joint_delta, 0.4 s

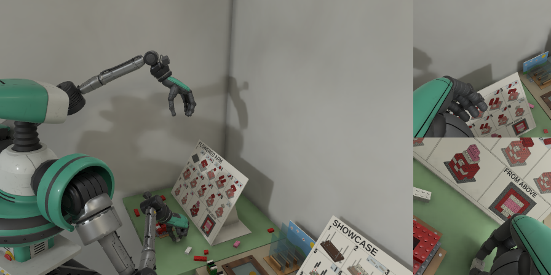R joints 0 38 -20 126 0 -85 64, 415 -246 22, 2 1 -100, 87 -49 1, 3, tips 15 34 124, 16 60 125, 7 44 68, -10 40 60, -21 40 54. L joints 125 -11 -81 36 111 -79 26, 510 -197 499, -27 -22 -94, -82 57 10, 45, tips 15 -17 124, 21 -77 125, 4 -77 125, -13 -77 122, -28 -80 109. Torso joints 267. Base. Camera -427 -862 878, 79 47 -38, 52 -85 3

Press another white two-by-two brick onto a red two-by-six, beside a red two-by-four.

R502591527545659607332497t501511497i501490497m500500497r500501498l500501498 L500499500498500500499501t500500500i500500500m500500500l500500500 B500500500
